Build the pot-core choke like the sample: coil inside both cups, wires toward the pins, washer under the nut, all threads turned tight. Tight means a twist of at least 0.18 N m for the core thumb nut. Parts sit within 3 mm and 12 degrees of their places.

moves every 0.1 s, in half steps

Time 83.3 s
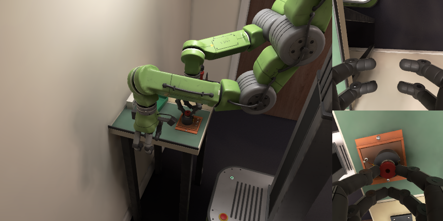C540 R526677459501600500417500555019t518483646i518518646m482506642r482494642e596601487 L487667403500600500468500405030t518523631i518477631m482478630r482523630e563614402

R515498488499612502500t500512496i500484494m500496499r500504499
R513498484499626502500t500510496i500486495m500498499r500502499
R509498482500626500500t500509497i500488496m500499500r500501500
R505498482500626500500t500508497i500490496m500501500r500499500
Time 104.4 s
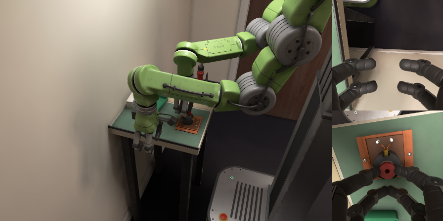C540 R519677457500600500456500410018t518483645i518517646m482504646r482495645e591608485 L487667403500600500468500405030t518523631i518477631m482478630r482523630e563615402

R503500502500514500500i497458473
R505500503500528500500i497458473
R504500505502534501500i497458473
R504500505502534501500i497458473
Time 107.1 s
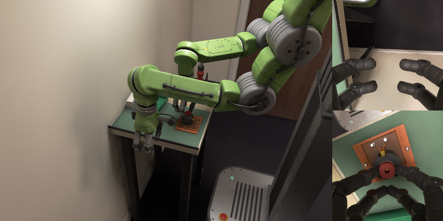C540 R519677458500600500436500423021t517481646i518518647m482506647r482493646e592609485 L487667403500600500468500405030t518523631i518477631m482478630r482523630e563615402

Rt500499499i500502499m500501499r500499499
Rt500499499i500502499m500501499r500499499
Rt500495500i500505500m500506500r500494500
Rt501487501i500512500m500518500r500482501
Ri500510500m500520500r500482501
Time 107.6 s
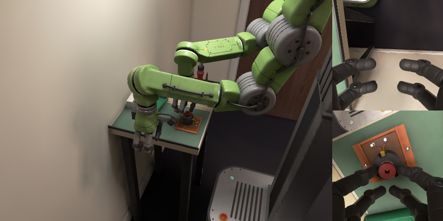C540 R520678458500600500435500424033t518475646i518524646m482512646r482487646e592609485 L487667403500600500468500405030t518523631i518477631m482478630r482523630e563615402

Rt501494500i500505500m500516500r500486500
Rt500501500i500499500r500493500
Rt500504500i500498500
hold
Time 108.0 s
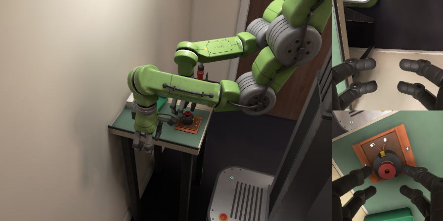C540 R519678458500600500435500424042t518471646i518528646m482528646r482473646e592609485 L487667403500600500468500405030t518523631i518477631m482478630r482523630e563615402

hold
hold
R503488499
R504476501
R506454502
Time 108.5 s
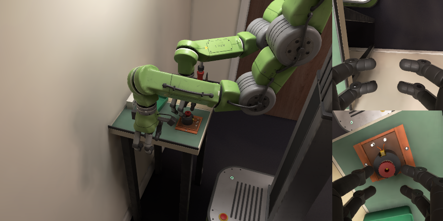C540 R519676458500600500435500424040t518472646i518528646m482528646r482473647e592609485 L487667403500600500468500405030t518523631i518477631m482478630r482523630e563615402

R513436506
R528420512
R544418517
R547428519
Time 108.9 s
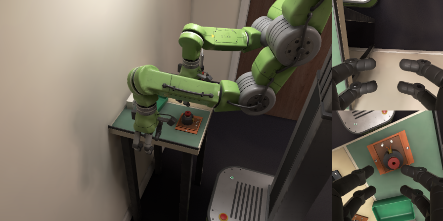C540 R524661460500600500435500424040t518472646i518528646m482528646r482473647e597607487 L487667403500600500468500405030t518523631i518477631m482478630r482523630e563615402

R542444516
R530464513
R519478508
R509490504
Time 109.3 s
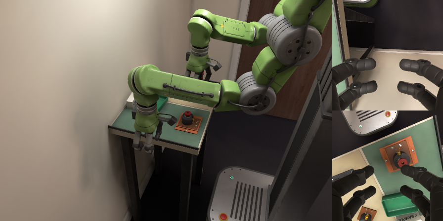C540 R531652463500600500435500424040t518472646i518528646m482528646r482473647e602606489 L487667403500600500468500405030t518523631i518477631m482478630r482523630e563615402

hold
hold
hold
hold
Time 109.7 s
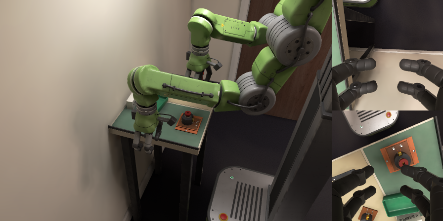C540 R531652463500600500435500424040t518472646i518528646m482528646r482473647e602606489 L487667403500600500468500405030t518523631i518477631m482478630r482523630e563615402

hold
hold
hold
hold
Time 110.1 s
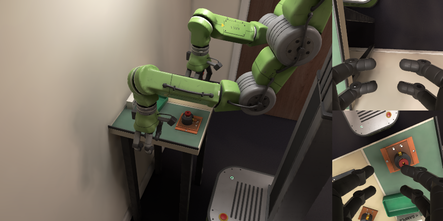C540 R531652463500600500435500424040t518472646i518528646m482528646r482473647e602606489 L487667403500600500468500405030t518523631i518477631m482478630r482523630e563615402

hold
hold
hold
hold
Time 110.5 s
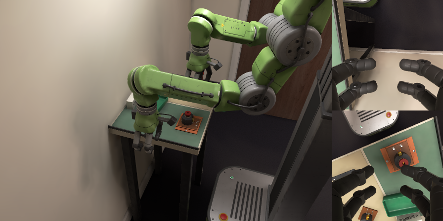C540 R531652463500600500435500424040t518472646i518528646m482528646r482473647e602606489 L487667403500600500468500405030t518523631i518477631m482478630r482523630e563615402

done
